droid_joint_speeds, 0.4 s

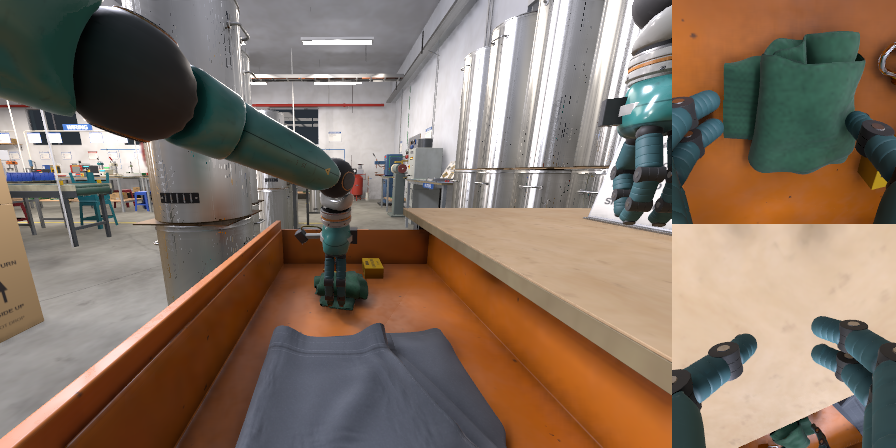R joints 95 94 -56 105 -81 94 68, 491 -373 873, -1 -1 -100, -85 53 0, 40, tips 0 -29 145, 12 28 146, -12 28 147. L joints 114 17 -96 35 -85 61 40, 695 -5 678, 22 -3 -97, 97 -8 23, 92, tips 0 55 146, 12 -54 147, -12 -54 147. Torso joints 344. Base. Head 0 12. Camera 183 0 919, 98 0 -21, 0 -100 0

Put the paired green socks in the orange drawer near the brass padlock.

[0.00, 0.00, 0.00, 0.00, 0.00, 0.00, 0.00, 0.69, 0.000, 0.000, 0.000, 0.000, 0.000, 0.000, 0.000, 0.000, 0.000, 0.01, 0.04, 0.02, 0.06, 0.05, 0.09, -0.02, 0.27, 0.000, 0.000, 0.000, 0.000, 0.000, 0.000, 0.000, 0.000, 0.000, 0.000, 0.000, 0.000, 0.000, 0.00, 0.00]
